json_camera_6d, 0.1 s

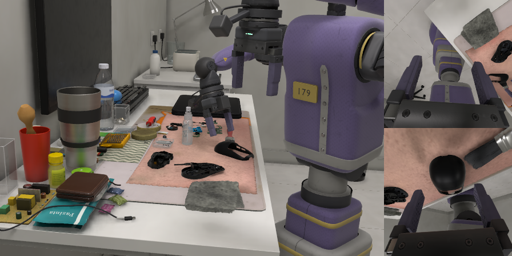R 84 4 1212, 25 97 -1, 69 -17 71, 68. L 104 -73 715, -4 96 27, -63 -23 74, 68. Camera 1145, 4 -96 -27
{"right": {"position": [0.084, 0.004, 1.212], "rotation": [-0.684, 0.177, 0.708, 0.687, -0.170, 0.706], "gripper": 0.068}, "left": {"position": [0.104, -0.073, 0.715], "rotation": [-0.774, 0.143, -0.617, -0.632, -0.232, 0.739], "gripper": 0.068}}

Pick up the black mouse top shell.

{"right": {"position": [0.088, 0.022, 1.212], "rotation": [-0.684, 0.178, 0.707, 0.687, -0.170, 0.707], "gripper": 0.068}, "left": {"position": [0.103, -0.073, 0.715], "rotation": [-0.774, 0.142, -0.617, -0.632, -0.233, 0.739], "gripper": 0.068}}
